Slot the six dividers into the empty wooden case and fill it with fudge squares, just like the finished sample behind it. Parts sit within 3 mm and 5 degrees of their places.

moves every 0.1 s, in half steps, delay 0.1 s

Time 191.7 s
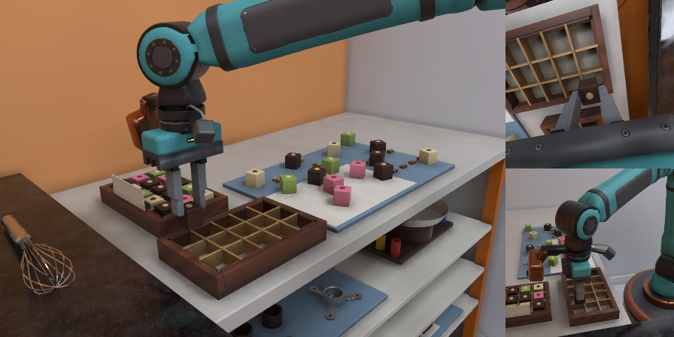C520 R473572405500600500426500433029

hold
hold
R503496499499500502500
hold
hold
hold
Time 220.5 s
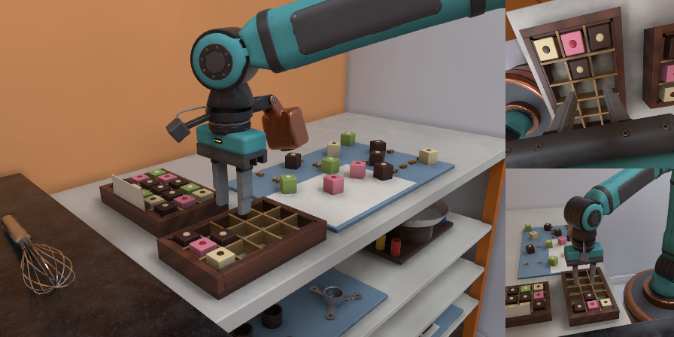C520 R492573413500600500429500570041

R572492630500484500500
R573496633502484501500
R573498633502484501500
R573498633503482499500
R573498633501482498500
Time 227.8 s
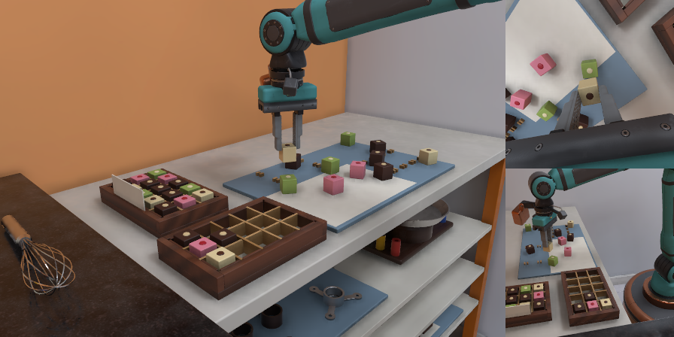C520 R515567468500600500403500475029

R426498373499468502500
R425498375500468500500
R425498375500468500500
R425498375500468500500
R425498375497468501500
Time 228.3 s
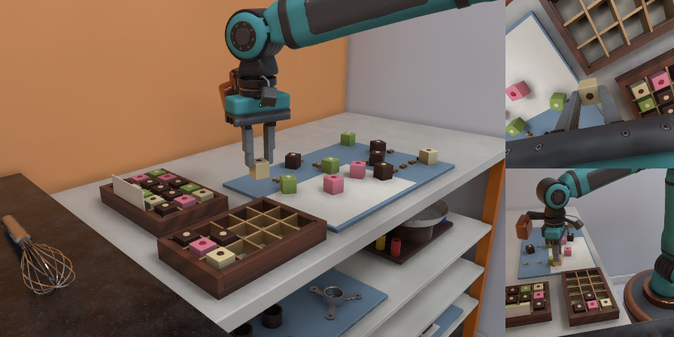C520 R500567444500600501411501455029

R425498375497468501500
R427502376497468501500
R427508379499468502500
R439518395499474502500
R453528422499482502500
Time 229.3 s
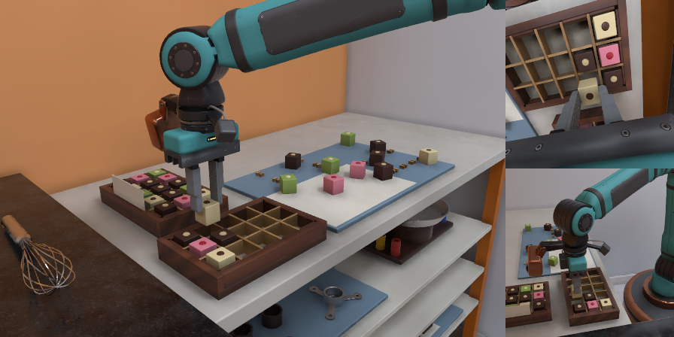C520 R480573412500600500427500432029

hold
hold
hold
hold
R504496500
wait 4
R503518499
R503538499
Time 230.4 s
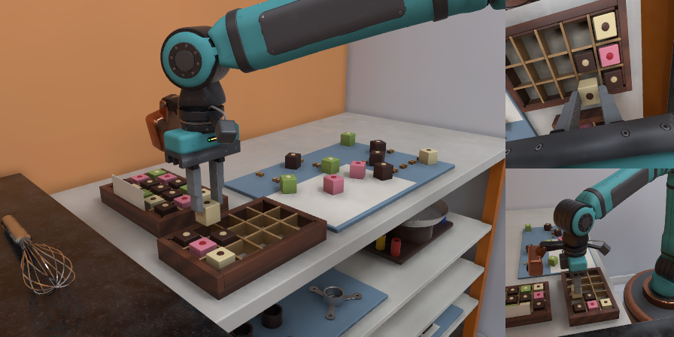C520 R480573412500600500426500432029

R503554499500498500500
R503554499
R503538499
R503520499
hold
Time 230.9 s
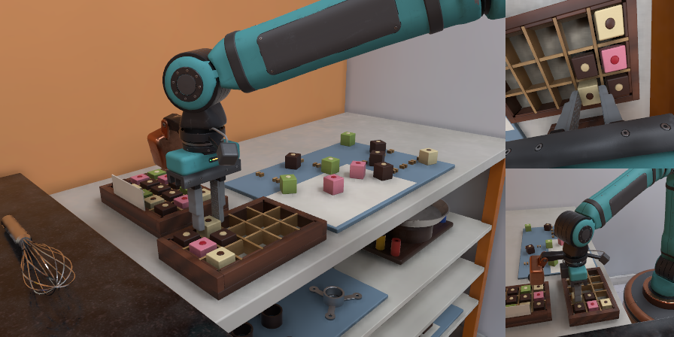C520 R480581412500600500427500432029

hold
R503498499
hold
R503498499500500500505
hold
hold
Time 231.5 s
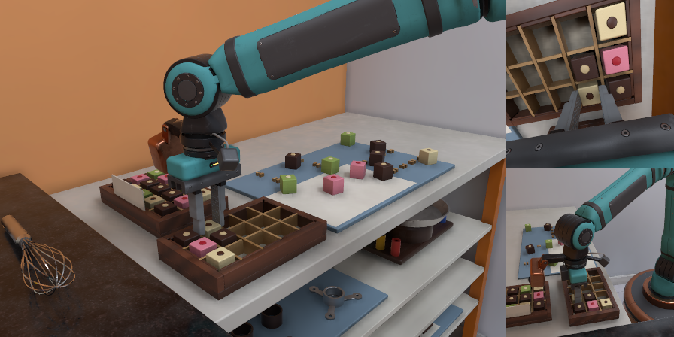C520 R480583412500600500427500432034

hold
R503494499
R503480499
R503462502500498500500
R513446517500490500500
R525438536500478500500
R544446560500466500500
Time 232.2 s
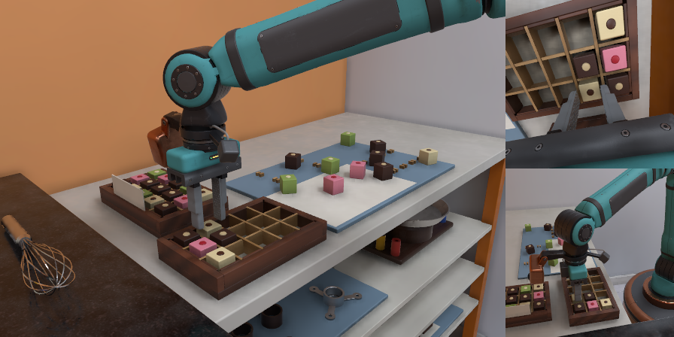C520 R480579412500600500428500431034

R556460579502456501500
R566478592502452501500
R570488599500450500500
R570494601500450500500
R570496601500450500500
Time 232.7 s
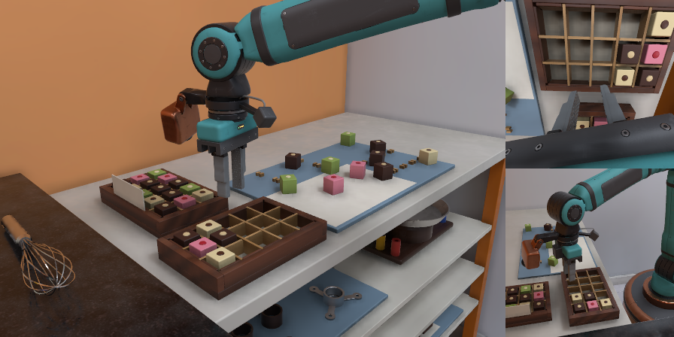C520 R490572427500600500449500414034

R570496601502450501500
R570498601502450501500
R570498601500450500500
R570500601501450498500
R569506600501450498500
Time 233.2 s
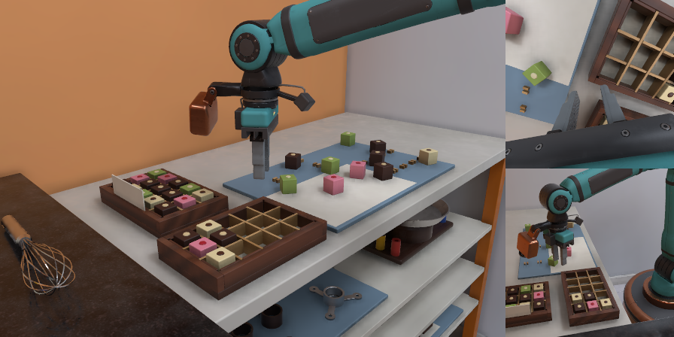C520 R504572447499600500481500402034

R567514595503452499500
R554526578502462501500
R539534555500476500500
R524530530500488500500
hold
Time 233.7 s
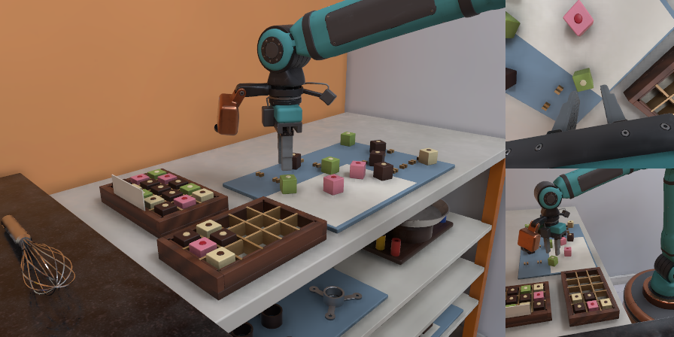C520 R515575464499600500510500401034

hold
hold
hold
R500508500500500500507
R500518500
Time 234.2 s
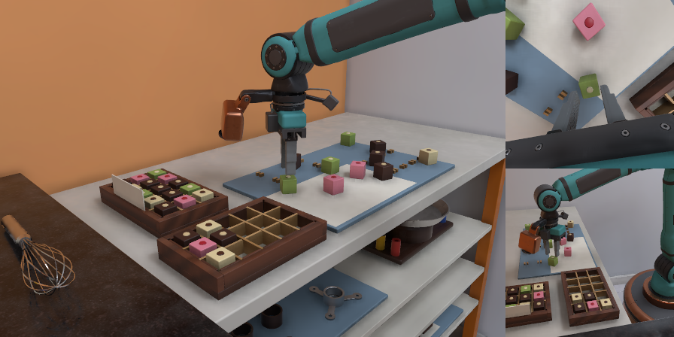C520 R517578465500600500513500401034

R501526498
R503528499
hold
R503510499
hold
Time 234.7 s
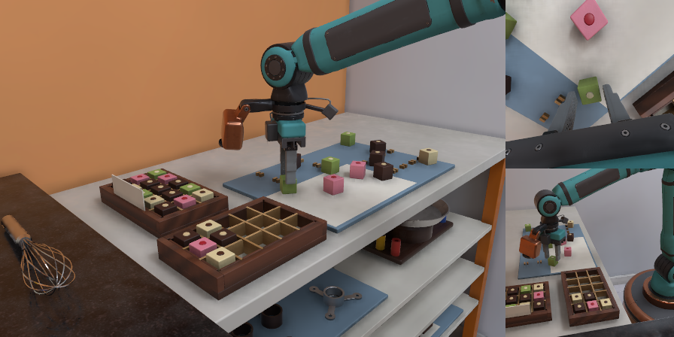C520 R517583466500600500513500401041

hold
hold
R503496499500500500497
R503496499500500500496
R503496499500500500497
hold
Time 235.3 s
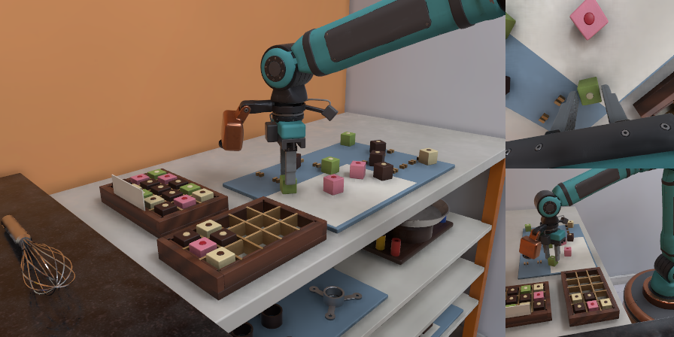C520 R517583465500600500513500401037

R503498499502500501497
hold
R503498499500500500497
hold
R501496498
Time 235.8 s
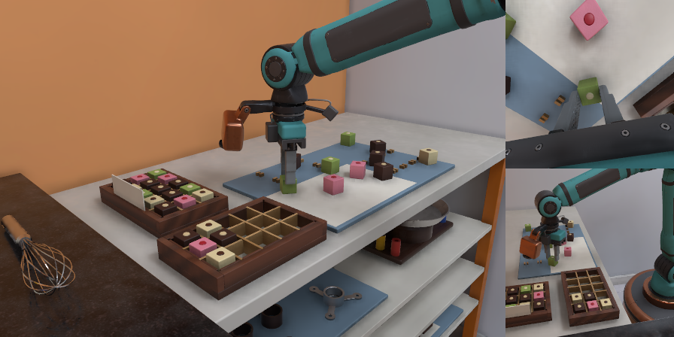C520 R517583465500600500513500401030

R501490498500500500497
R503478499
R503454499
R502432497
R492420479500492500500
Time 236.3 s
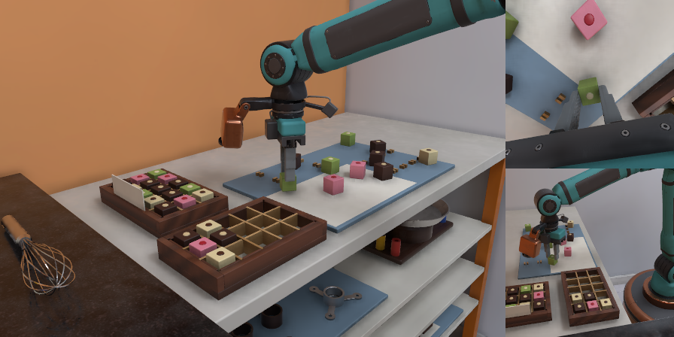C520 R517581466500600500513500401029

R476424458500480500500
R456442425500468500500
R440462400500460500500
R429478380500454500500
R426490373500452500500
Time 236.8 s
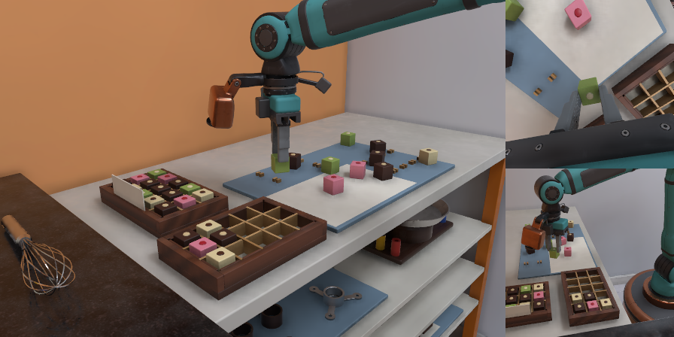C520 R511568457500600500526500403029

R425494370499452502500
R424498372499452502500
R426504373499452502500
R428512381499454502500
R443524404499466502500
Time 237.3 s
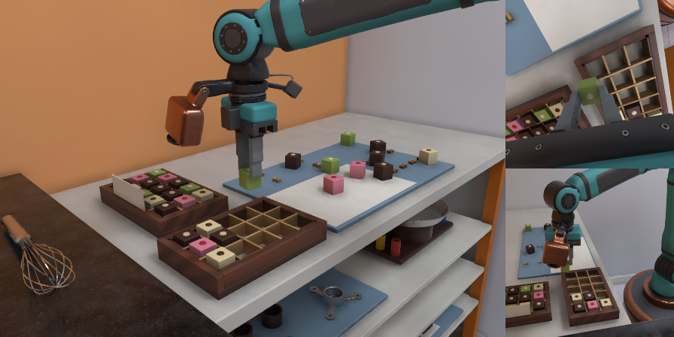C520 R496567432500600501555500417029

R461532433497478501500
R479528460
hold
hold
hold
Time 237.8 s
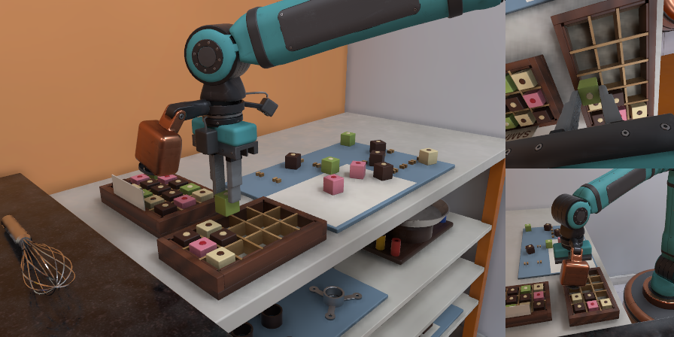C520 R487573419500600500568500427029

hold
R503518499
R503536499
R503552499
R501554498
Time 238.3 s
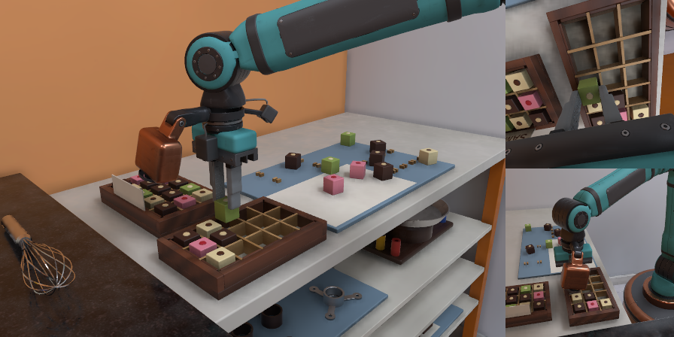C520 R487576419500600499568500427029

R501538498
R503522499
R503506499
hold
hold
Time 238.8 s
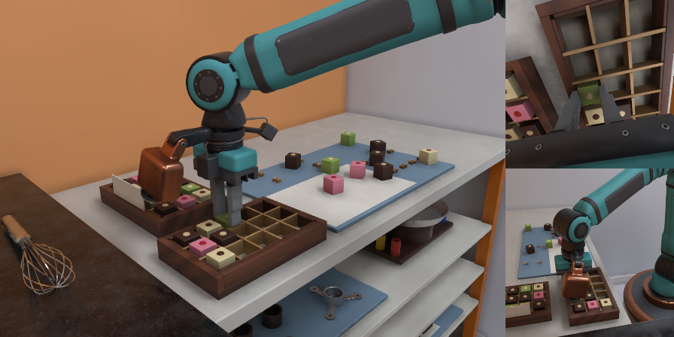C520 R487583419500600499568500427029

R503498499502500501512
hold
hold
R501496498500500500500
R501494498
R501480498
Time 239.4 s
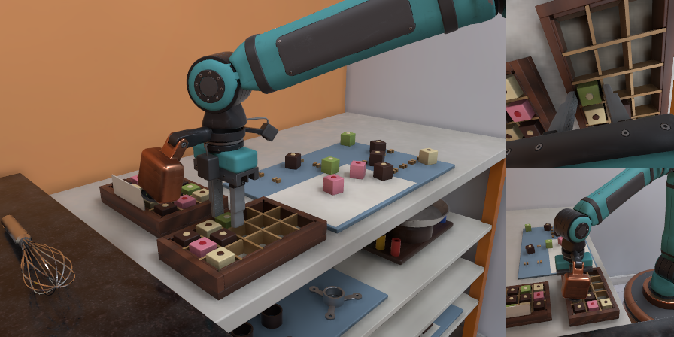C520 R487583419500600500568500427041

R505464503
R520446514500502500500
R541438529500504500500
R569446548500506500500
R595460567500508500500
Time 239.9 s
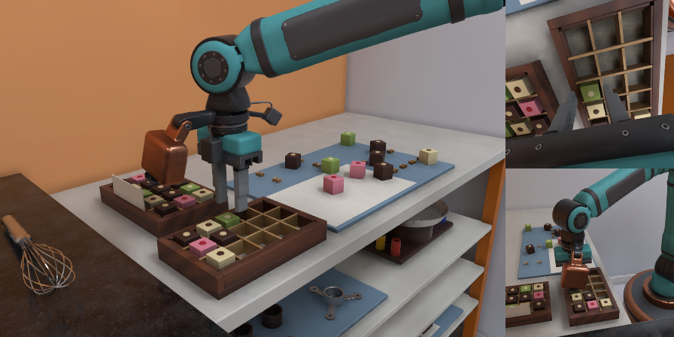C520 R490575421500600500567500426041

R611478579500508500500
R619490586500508500500
R621494587500508500500
R621496587501508498500
R622498588501510498500
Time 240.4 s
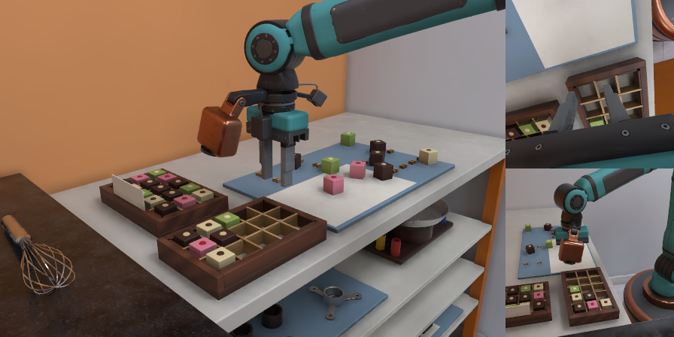C520 R511572436499600499563500422041

R622498588503510499500
R622498588503510499500
R622498588503508499500
R621498590501508498500
R621498590500508500500
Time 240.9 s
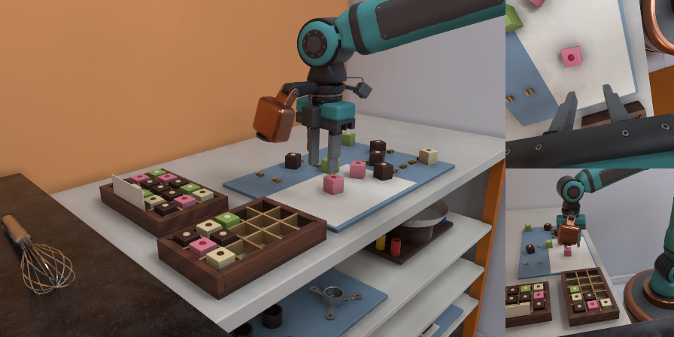C520 R535572453500600500558500419041

R621498590500510500500
R622498588501510498500
R622498588501510498500
R622498588501508498500
R621498590503508499500
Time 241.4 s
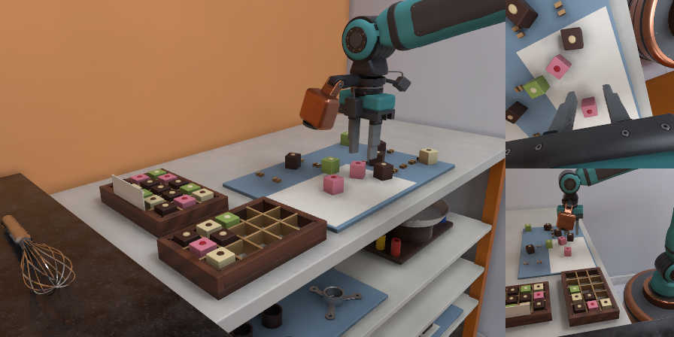C520 R558572470499600499553500415041

R621498590503508499500
R621498590503510499500
R621498590501510498500
R621498590501510498500
R621500587501508498500
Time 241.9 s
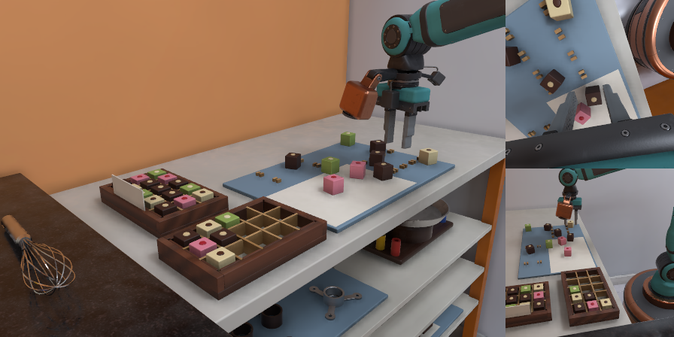C520 R582572487499600500548500412041

R617508585501508498500
R610516581501508498500
R587528565
R562536545
R534530525501502498500
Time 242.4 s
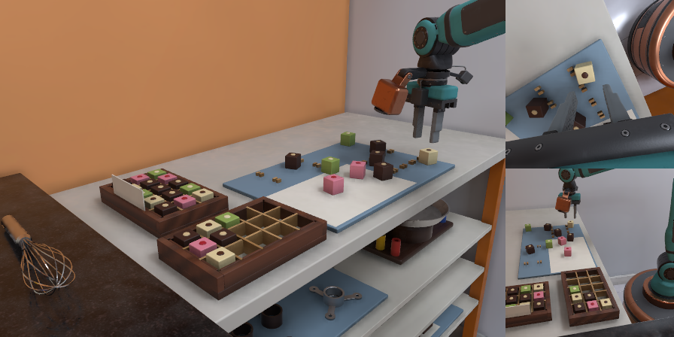C520 R603574503499600500543500410041

hold
hold
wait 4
R499498497
R498498496
hold
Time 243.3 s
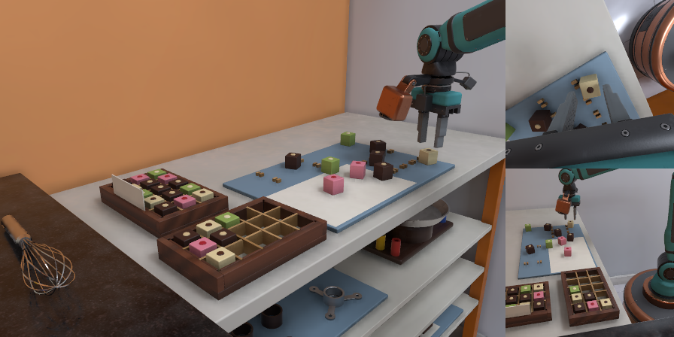C520 R606578505500600500542500409041

hold
hold
hold
R501508498
R501520498
R501528498
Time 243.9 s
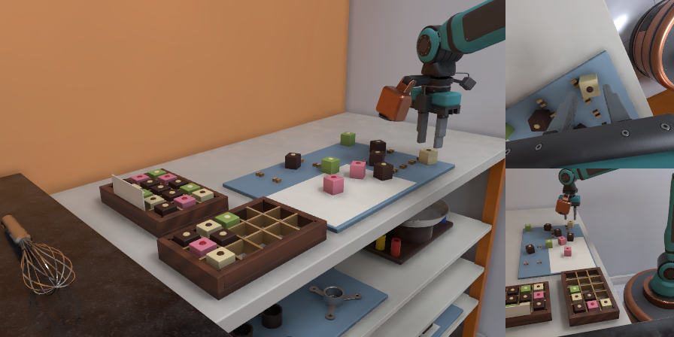C520 R605578505500600500542500409041

R499528497
R499520497
hold
hold
hold
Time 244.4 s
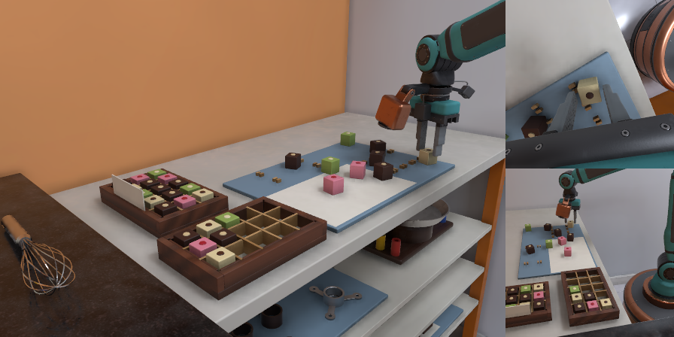C520 R605583505500600500542500409041

hold
R501498498500500500497
hold
R501498498500500500497
hold
R501498498500500500497
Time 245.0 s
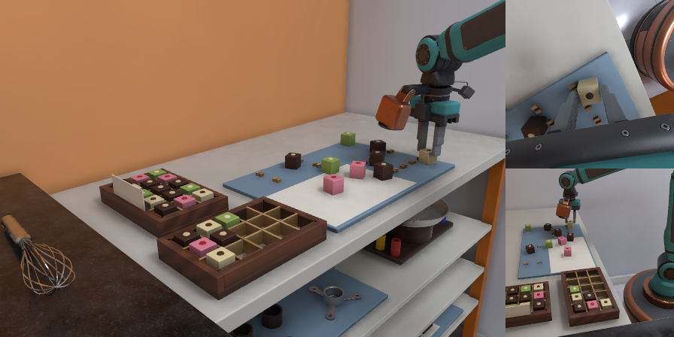C520 R605583505500600500542500409035

hold
R499498497500500500497
hold
hold
R500498500500500500497
